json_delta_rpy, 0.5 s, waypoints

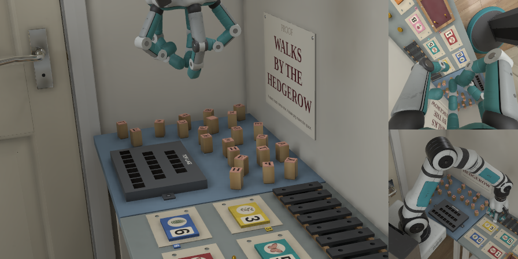R 433 -248 322, 0 0 -100, 0 100 0, 16, tips 0 -27 146, 26 -9 108, 7 8 138, -7 8 138, -26 -8 108. Camera 107 -1126 559, 33 88 -34, 93 -37 -6

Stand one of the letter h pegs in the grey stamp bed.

{"arm": {"position": {"x": -0.4, "y": -0.2, "z": -62.4}, "rotation": {"roll": 0.0, "pitch": -0.1, "yaw": 0.0}, "grip": 0.15, "thumb": {"thumb_x": 0.0, "thumb_y": 0.2, "thumb_z": -0.6}, "index": {"index_x": 0.1, "index_y": -0.1, "index_z": -0.1}, "middle": {"middle_x": 3.4, "middle_y": 7.1, "middle_z": 8.4}, "ring": {"ring_x": -3.7, "ring_y": 6.9, "ring_z": 8.3}, "little": {"little_x": -0.4, "little_y": 0.0, "little_z": 0.5}}}
